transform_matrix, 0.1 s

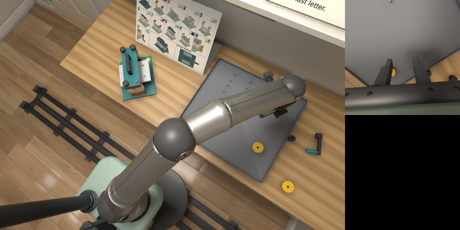R 608 -281 143, 0 1 -100, 82 -57 -1, 38. Base. Camera 267 -207 958, 17 27 -95, 54 -83 -14
matrix: 0.566 0.824 -0.003 0.608 0.824 -0.566 0.006 -0.281 0.003 -0.006 -1.000 0.143; gripper: 0.038
base: 0.000 0.000 0.000

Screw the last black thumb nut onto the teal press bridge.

matrix: 0.367 0.930 0.000 0.609 0.930 -0.367 -0.003 -0.337 -0.003 0.001 -1.000 0.119
